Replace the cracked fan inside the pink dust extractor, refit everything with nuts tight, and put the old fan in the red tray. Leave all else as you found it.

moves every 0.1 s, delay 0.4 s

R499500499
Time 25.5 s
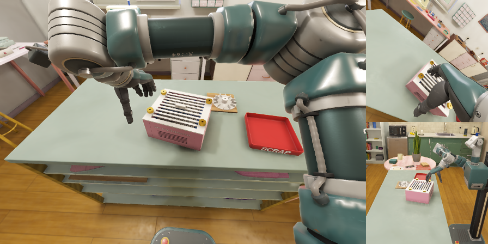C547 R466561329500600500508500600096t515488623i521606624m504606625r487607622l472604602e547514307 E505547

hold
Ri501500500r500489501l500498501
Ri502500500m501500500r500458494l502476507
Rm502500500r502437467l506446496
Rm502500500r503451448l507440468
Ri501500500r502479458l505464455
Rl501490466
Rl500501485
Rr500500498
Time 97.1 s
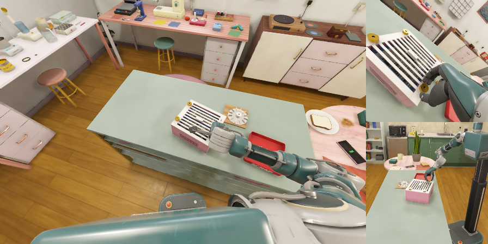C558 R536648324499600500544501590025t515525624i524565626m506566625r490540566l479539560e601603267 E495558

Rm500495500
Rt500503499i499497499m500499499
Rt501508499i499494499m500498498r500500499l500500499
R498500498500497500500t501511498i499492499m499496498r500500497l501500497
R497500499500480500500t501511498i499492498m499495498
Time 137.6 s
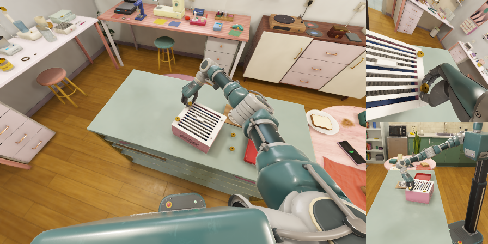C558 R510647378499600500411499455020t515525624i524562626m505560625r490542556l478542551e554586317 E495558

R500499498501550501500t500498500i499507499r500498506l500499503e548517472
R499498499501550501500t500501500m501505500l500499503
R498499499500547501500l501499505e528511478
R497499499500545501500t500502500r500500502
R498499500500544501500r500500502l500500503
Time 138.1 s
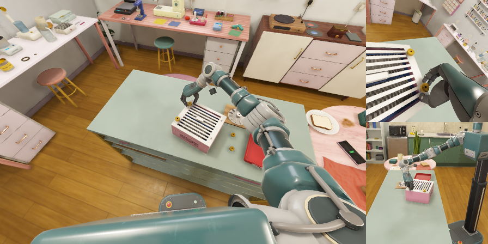C558 R510648378501600500400501507032t515521624i524569625m505568625r490541559l478541552e570592308 E495558

R499499499500544501500r500500502l500500502
R500500499500544500500r500500502
R500499499500548500500r500500502
R500499500500553500500l501500501
R500499500500555500500
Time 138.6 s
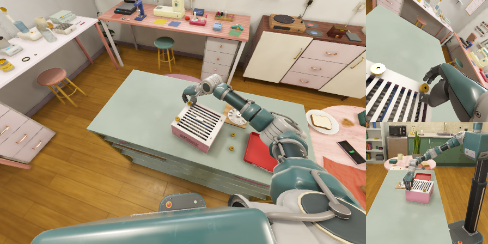C558 R509648379500600499432500573032t515523624i524570625m506570625r490540563l478540558e580596300 E495558

R500500499499555500500l501499501
R500501498499555500500
R500500498499556499500t500503500i500498500m500497500
R499500498499556499500t500505500i500496500m500495500e443497515
R499500498498551499500t500501500i500496500m500495500
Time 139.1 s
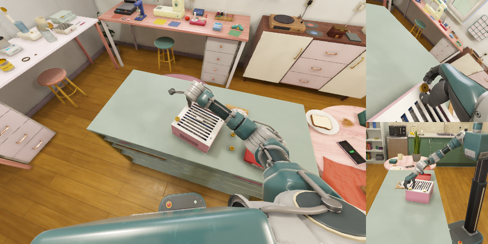C558 R510648379499600500527500596031t515524624i524570625m506570625r490540566l479539559e565608298 E495558

R499500498499533499500t500499500i500496500m500495500
R499500497499514499500i500496500m500495500
Rt500499500i500496500m500499500
Ri500496500m500501500
Ri500496500
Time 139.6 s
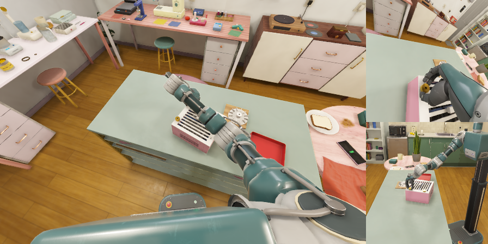C558 R510647379500600500592500540025t515525625i524566625m506564625r490540566l479539560e540608304 E495558

hold
Rt500506499i500499499m500497499l500500499
Rt501510498i499497498m500495498r500500498l500500498
Rt501511498i499496499m500494498r500500497l501500497
R499499499500488500500t501507499m500497499r500500497
R499499500500466500500i499495499m500497499r500500497l501500497
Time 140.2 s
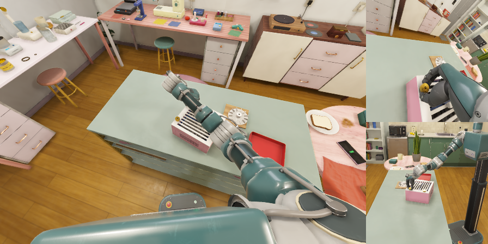C558 R510647378500600500593500537023t515524624i524562626m506564626r490540566l479539560e539607304 E495558

R499499500501451500500i499494498m500496499r500500497e550506489
R499499499501446500500r500500497l500500498
R498499499501446500500t500508498r500501497l500500498
R497500499501446500500t500509498l500501498
R497500499500445500500t500510497i499494498r500501498l500501498e545483494
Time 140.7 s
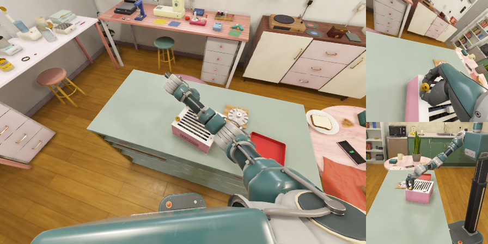C558 R510648379500600499576500565019t515527624i523562626m506561625r490540562l479539556e551609301 E495558

R498500499500445500500m499496498r500501498
R498499499500448501500i499493498l500501499
R498499498501452501500r500501499l500501499
R498499498501454501500r500501499l500501499e512477511
R499499499500456500500
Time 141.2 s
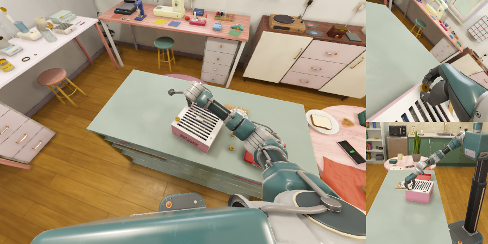C558 R510648379501600500496501600019t515528624i523562625m507561625r490541558l479540553e571606297 E495558

R499499499500458500500
R499499498500457500500
R499499498500453500500
R499499498500451500500t499509498i499494498r499501499
R499499498501450500500t498508498i499495498m501497499
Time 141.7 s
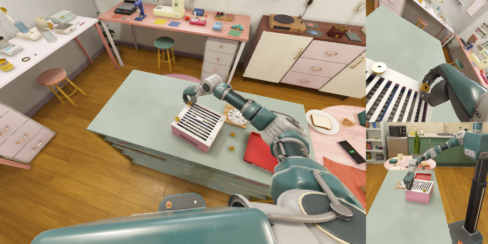C558 R509648379501600500416501554018t516528624i524562625m505560625r490542556l478541551e578593303 E495558

R499499498501454500500t499506499i500496499m501498499
R499499498500471499500t500502500i500499500m500499500r501500500
R499499498500489499500t500499500i500501500m499500500
R499499498500497499500m499502500
R500500498500503499500t500499500i499502500m500503500
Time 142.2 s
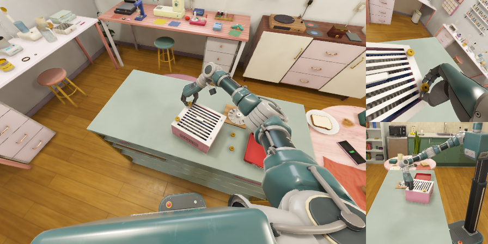C558 R509648378500600500404500471019t516528624i524562625m506561625r490543556l478541551e558587315 E495558

R499500499500522499500t500498500i500502500m500503500
R500500499500540500500t500496500i500504500m500504500
R501498498500548501500i500503500e550516473
R500498498500550501500t500499500i500504500m500504500r499499502l500499502
R498499499500549501500t499502500m501504500r499499504l500499503e532511476
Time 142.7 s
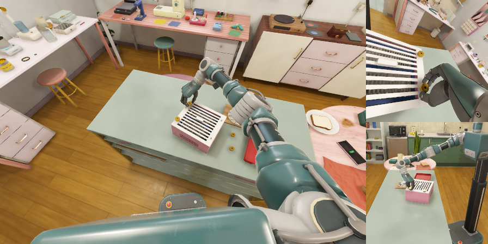C558 R509647378500600500410500456023t516525624i524564625m505562625r491543556l478541551e555585317 E495558

R498500499501546501500t499502500r500497505l501497504e518519477
R499499500501544501500r500499506l501499505
R500499499500544501500r500500504
R499498500500544500500r500501503l500500503
R499500499499547500500r500500502
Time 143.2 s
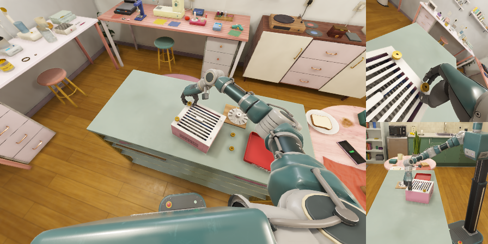C558 R509648378500600499410501544031t515523624i524569625m506569625r490542559l478540553e578595302 E495558

R499500499500551500500l500500502
R500500499500554500500r500499501
R500499499499556500500
R500500499499556500500r500500501
R500500499499555499500t500501500i500499500
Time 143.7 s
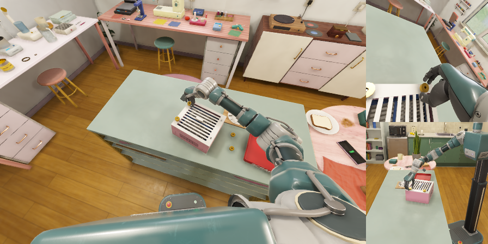C558 R509648379500600499463501593031t515524624i524569625m506570625r490541565l478539558e577602297 E495558

R500500498499555499500t500505500i500495500m500496500
R499500497499554499500t500502500
R499500497498539499500t500499500i500495500m500496501e460489513
R499500498498519499500t500498500i500495500m500496501
Ri500495500m500495500
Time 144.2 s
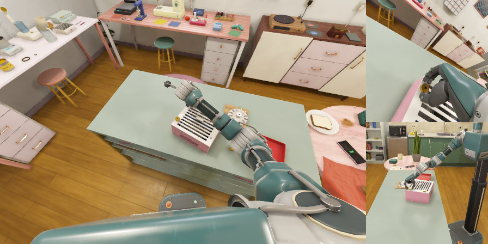C558 R510647379499600500566501575030t515524624i524569625m506569625r490540566l478539560e549610300 E495558

Ri500495500m500494500
Ri499500500m500494500
Rt500503499i499498499m500499499
R498499498500499500500t501507499i499496499m500498498r500500499l501500499
R498499498501484500500t501511498i499494498m500496497r500500497l501500497
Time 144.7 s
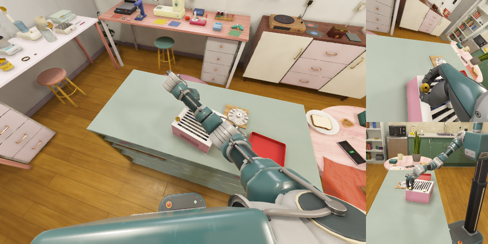C558 R511647379500600500593500537023t515524624i524561626m506562626r490540566l478539560e538608303 E495558

R498499499501462500500t501509498
R498499499501449500500t500506499r500500497l501500497e550506488
R498499499501446500500r500500497
R498499499500446500500t500507498i499493498r500500497l500500498
R498499498500445500500t500508498r500500497l500500498e549488493
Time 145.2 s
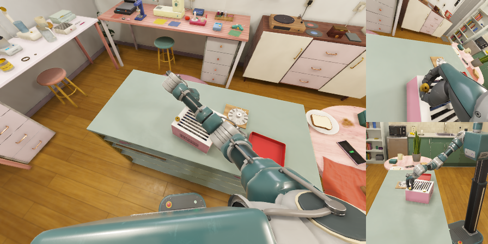C558 R511647378500600500586500552019t515527624i524561626m506561625r490540564l479539558e546610301 E495558

R498499498501445500500t500509498i499492498m500495498r500500497l500500498
R498499498501445500500l500501498
R498499498501448500500r500501498l500501498
R498499498500452501500
R498499498500455501500m500494498r499501499l500501499e509477513
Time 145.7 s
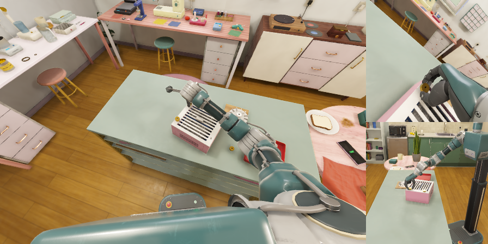C558 R510648379501600499502501600019t516527624i524561626m506561625r490540560l479539554e572606296 E495558

R499499498500456500500
R499499498500456500500t501509498r499501499l500501499
R499500498500455500500
R499499498500452500500
R499499498500450500500r500502499
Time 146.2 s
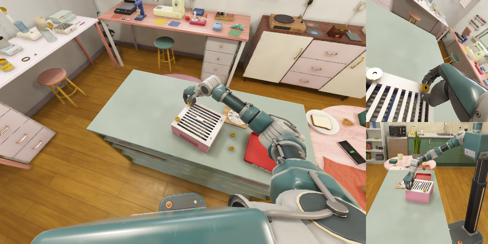C558 R509648378501600500428500569018t514527624i524560626m506561625r490541557l479541552e580597299 E495558

R499500499500450499500t501508498i499494498m500495498
R499499498500459499500t500505499i499497499m500498499r500501500
R500499498500478500500t499501500i500499500m500501500r500499500
R500499498500492500500t499500500i500501500
Rt499499500i500502500m500502500r500499500
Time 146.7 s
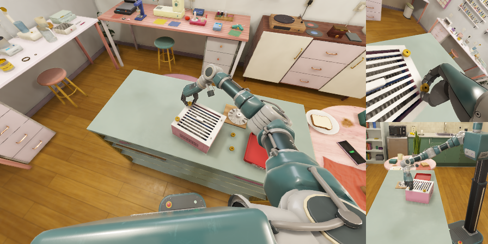C558 R509648378500600500400500491018t515527624i524560626m506561625r490542556l478542551e567591311 E495558

R500500499501508499500t499498500i500502500m500502500
R499500500501528499500t499498500i500503500m500503500
R500500499500544500500t500495500i500508500m500507500r500498502l500499501e548519476
R501499499500550501500t500498500r500499506l501498505
R499499499500550501500t500501500r500499506l500499504
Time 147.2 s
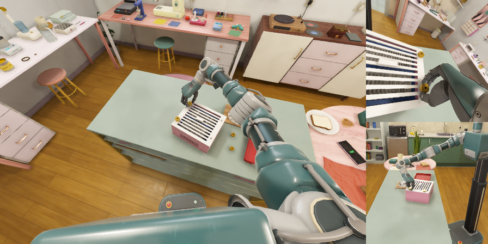C558 R509647378500600500411500455022t515525624i524562626m507563625r490542556l478542551e556586316 E495558

R497499499500547501500e526515475
R498499499501545501500i499500499r500500502l500500502e515519477
R499499500501544501500r500500502
R500499500500544501500r500500502
R500499499500545500500r500500502l500500502
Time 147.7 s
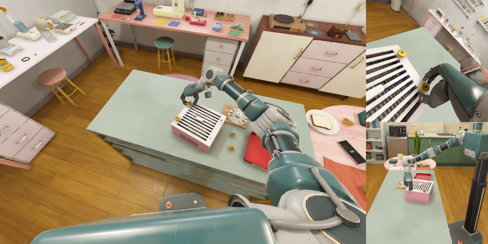C558 R509648378501600499403501524033t515522624i524570626m507569625r490540561l478540555e574593306 E495558

R500500499499549500500r500500502
R500500499500553500500
R499499499500555500500l501500501
R499499499499555500500
R500500499499555500500
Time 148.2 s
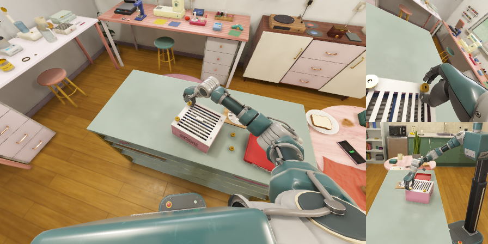C558 R509648379500600500459500591031t515523624i523570625m507570625r490540565l478540558e576603296 E495558

R500501498499555499500t500503500i500499500m500497500l500499501
R500500498499555499500t500505500i500497500m500495500
R499499497498552499500t500505500i500497500m500495500e447488517
R499499497498534499500t501500500i500497501m500495500
R499500498499514499500i500497501m500495500
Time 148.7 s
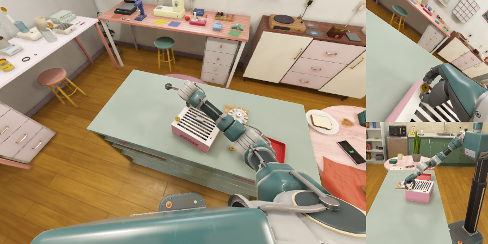C558 R510647379498600500546500589031t515523624i523570625m507570625r490540566l479540559e558611298 E495558

R500500498i500495500m500499500
Ri500493500
Ri500494500
Rt500503499i500499499m500498499
Rt500508498i499497498m500496498r500500499l501501499
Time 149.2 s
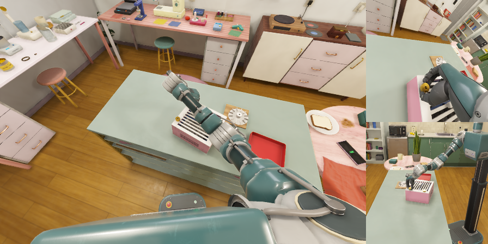C558 R511647378500600500593500537024t515525625i523565626m507563626r490540566l478539560e538608303 E495558

Rt500506499m500497499r500500497l501500497
R499499499500488500500t500505499m500497499l501500497
R498499500501466500500t501506499i500495499r500500497
R498499500501451500500t501507499m499496499r500500497l500500497
R498499499501446500500r500500497e553502489
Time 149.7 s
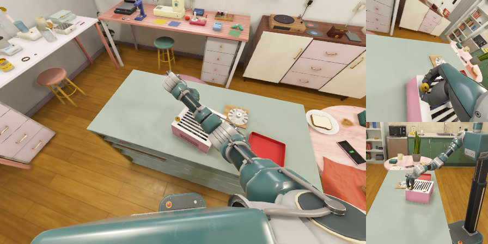C558 R510647378500600500593500537020t515527624i523562625m507562625r490540565l479539559e538608303 E495558

R498500499501446500500m500496499r500500497l500501498
R498500499501446500500t500508498r500501497l501501498
R498500499500446500500t500509497i499495498m500496498l501501498
R498500499500446500500t500510497m500495498r500501498l500501498
R498500499501448500500
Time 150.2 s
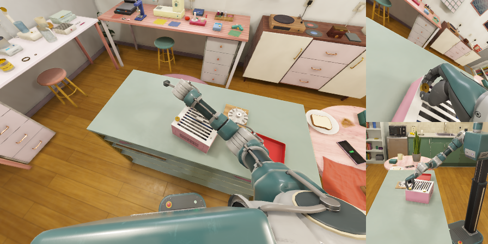C558 R510647379500600500545500589019t516527624i524561625m506561625r490540561l479539555e555611299 E495558

R498499498501451500500r499501498l500501499
R498499498500454500500t500510498l500501499e513476513
R498499498500456500500
R499499498500456500500r500502499
R498499498500455500500
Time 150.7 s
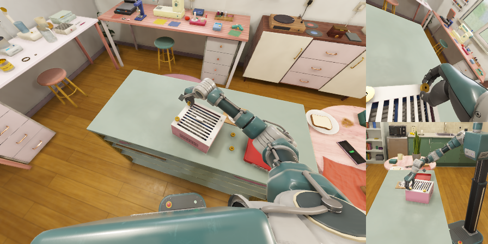C558 R509648379501600500444501583018t516528624i524561625m506561625r490541557l479541552e577601297 E495558

R498500498500452500500
R498500498500450500500
R499499498500450500500
R499499498500456500500t499507498i499497499m500497498
R499499498500474500500t500502500i500499500m500499500
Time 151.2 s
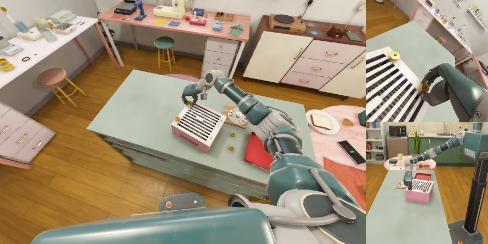C558 R509647378501600500401501514018t516528624i524561625m506561625r490543556l478542551e572593307 E495558

R499499498500490500500t499499500i500501500m500501500
R499499498501497500500t499499500i500501500m500502500
R499500498501505499500t499499500i500502500m500503500
R499500499500524499500t499498500i500503500m500503500
R500500499500541500500t499496500i500506500m500506500r500499502l500499501e543517478
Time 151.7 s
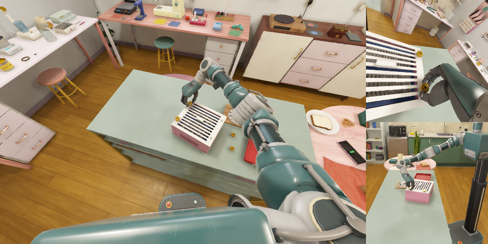C558 R510647378499600500410499457020t517526624i524562625m506561625r490543556l478542551e555586316 E495558

R501499498500548501500i500506500m500506500r500496503l500500503
R500499498500550501500t499499500r500499505l500499503
R498500499500548501500t500502500i499502500r500499503l501498505
R498499500500545501500t500502500r500500502l501498504e520511481
R499499499500544501500r500501504l500500503
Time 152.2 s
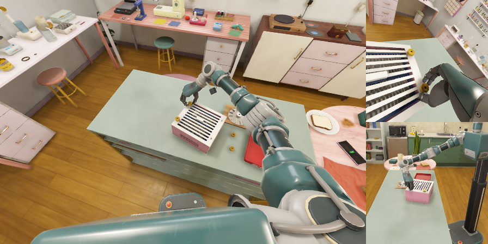C558 R509648378501600500400501503031t515522624i524568625m506568625r490541558l478541552e570592308 E495558

R500500499500544501500r500501504l500500502
R499499499500544500500l500500502
R499499500499547500500
R499500500500552500500r500499501
R500500499500555500500
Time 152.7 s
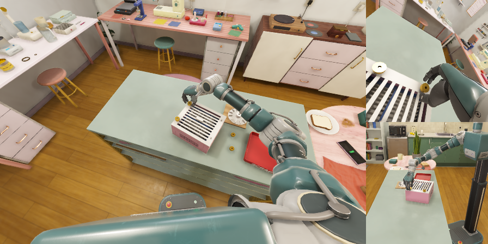C558 R509648379500600500436500577031t515523624i523570625m506570625r490541564l478540558e580598299 E495558

R501500499499555500500r500499501
R501500499499555500500
R500500498499555499500t500502500i500499500m500499500e447504513
R499500498499555499500t500505500i500496500m500496500
R499499498498554499500t500505500
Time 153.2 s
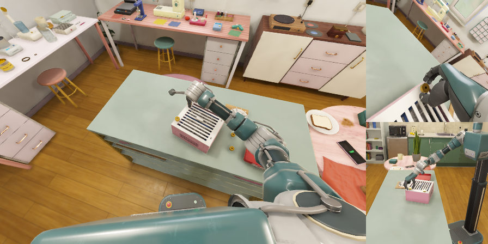C558 R510647379499600500524500597031t515523624i523570625m506570625r490540566l478539559e565608298 E495558

R499500497498538499500t499500500i500496500m500496500
R499500497499517499500t500499499i500496500m500496500
Rt500498500i500496500m500496500
R500499498i500496500m500496500
Ri500495500m500495500
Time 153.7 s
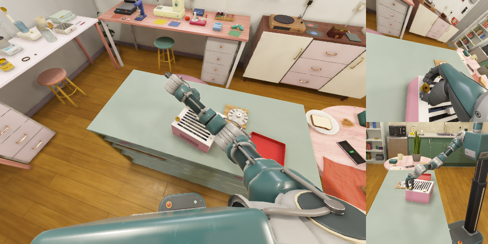C558 R510647379499600500592501540024t515527625i523566625m506566625r490540566l478539559e540608303 E495558

Ri500501500m500495500
Rt500504499i500499499m500499499
Rt501509498i499497499m500498498r500500498l501500499
R498499499500492500500t501511498i499495499m500497498r500500497l501500497
R498499499500472500500t500507499i499496499r500500497e529505495
R499499500501454500500t500505499r500500497l500500498
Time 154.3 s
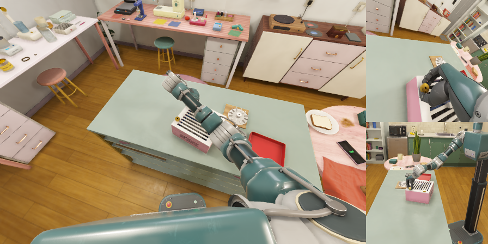C558 R510647379500600500593500537022t515525624i524562625m506561626r490540566l478539559e538608304 E495558

R499499499501447500500m500495498r500500497l500500498
R499499499501447500500i500497499r500500497l500500498
R498500499501447500500t499507498r500500497l501501498e550490491
R498499499501446500500t498508498i500496499m500495498r500501497l501501498
R499499499500446500500l500501498
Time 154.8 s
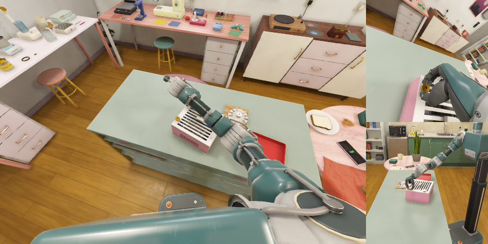C558 R510647379500600500558500581019t516527624i523561625m506562625r490540561l479540556e555610300 E495558

R499499499500448500500r500501498l500500498
R499499499501452500500l500501498
R499499499501457501500
R500499500501472501500i499497499r499501499l500501499
R500499500500488501500
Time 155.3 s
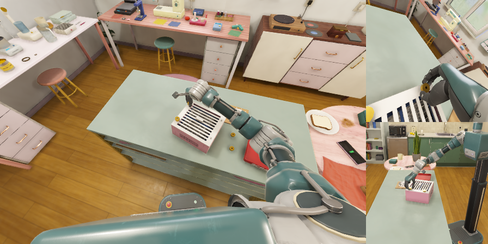C558 R509648379501600499465501594018t516528624i524560625m506562625r490541558l479541552e576602297 E495558

R499498500500497500500t499507498i499498499m500496498r499502499
R499497500t499506499m500496499
R500496500i500499500m500497499r500501500l500500501
R500496500r500500501
Rt498508498i500498499m500496498
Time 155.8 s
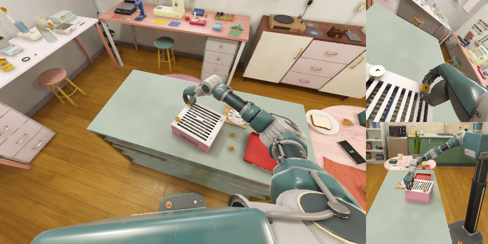C558 R509648378500600500429500570019t516527624i523560625m506562625r490542556l478542551e580597300 E495558

Rt498509498i500497499
R499497499t498510497i499496499m500494498r500500499l500500499
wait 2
R499499499t499510498i500496499
R499501499500497500500
R499501499500483500500e499490508
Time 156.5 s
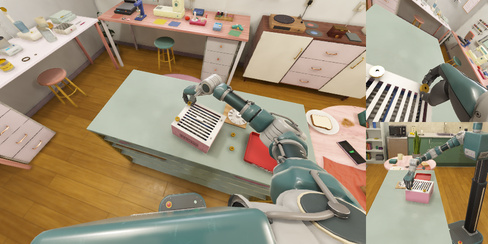C558 R509647378500600500429500570019t515527624i523560625m507561625r490543556l478542551e580597299 E495558

R499502499500467499500t498508499i500498500m499496499
R500502499500458499500t499508498r500500501l501499501
R499502499500453499500t498509497
R499502499500451500500t498510497i499496498m500495498
R499501499500450500500r500501499l500501500
R499501499500453500500
